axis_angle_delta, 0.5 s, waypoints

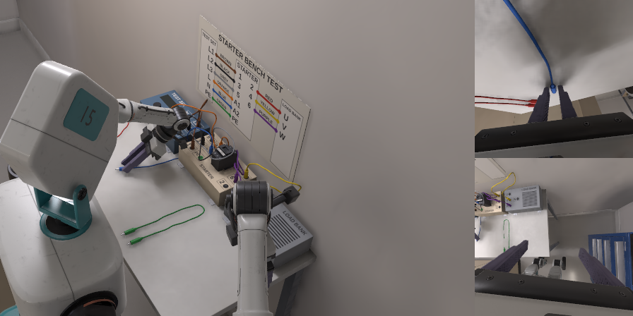R 385 -217 404, 22 17 -96, -13 -97 -20, 128. L 389 515 20, -66 20 -73, -29 -96 1, 22. Base. Camera -58 -731 1309, 43 59 -68, 85 -51 10

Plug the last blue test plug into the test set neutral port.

right position: -0.1 0.0 0.0
left position: 0.0 0.0 -0.3; rotation: 0.47 0.88 -0.08 0.6; gripper: 0.0
base: 0.0 0.0 0.0
